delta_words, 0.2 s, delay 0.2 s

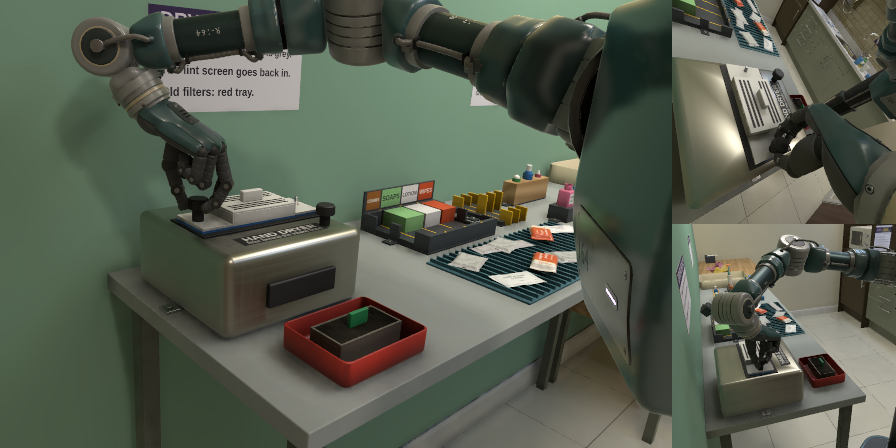R -173 217 750, 2 100 1, 100 -2 -5, 18, tips 12 28 124, 26 62 125, 6 60 124, -10 42 56, -22 42 51. Base. Camera 372, 2 30 95, 100 -8 0

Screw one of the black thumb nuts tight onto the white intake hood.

R left 1 down 1 away 2 tipaway 1 cw 55 tipleft 1 close 15t510532487i494480492m499487494r500501500l500500500 B500500500
